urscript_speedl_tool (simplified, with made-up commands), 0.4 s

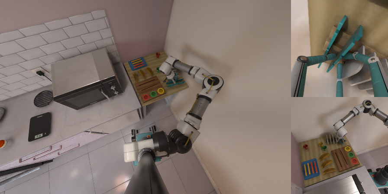R 308 890 561, 52 84 14, -26 0 97, 21, tips 0 -17 199, 14 8 199, -14 9 199. Base. Camera 1814, 0 92 38, 100 0 0

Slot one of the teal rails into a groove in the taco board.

speedl(in_tool([0.003, 0.000, 0.003, 0.00, 0.00, 0.00]), a=5)
rq_move(237)
set_thumb([0.000, 0.011, 0.000])
set_index([-0.010, -0.005, 0.000])
set_middle([0.011, -0.007, 0.000])
set_base([0.000, 0.000, 0.000])
